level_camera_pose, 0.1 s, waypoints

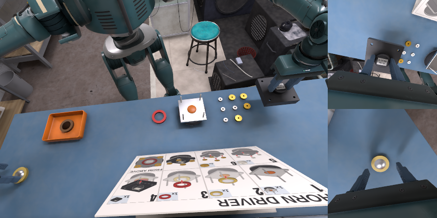R -635 539 50, 1 100 1, -86 0 52, 76. L 308 457 285, 0 100 1, -100 0 -7, 41. Base. Camera 587, -12 89 45, 99 13 0
R341635262501600501414500552076 L577614321500600501400500493041 B500500500

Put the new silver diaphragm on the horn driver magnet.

R340636260499600500417499556076 L577614321500600500400500493025
